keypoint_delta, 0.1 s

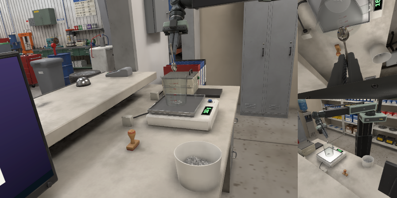R 99 117 1048, -21 84 -50, 92 0 -40, 6. Camera 450, -3 30 95, 100 9 0

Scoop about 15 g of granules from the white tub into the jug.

R497499486507500497496500503
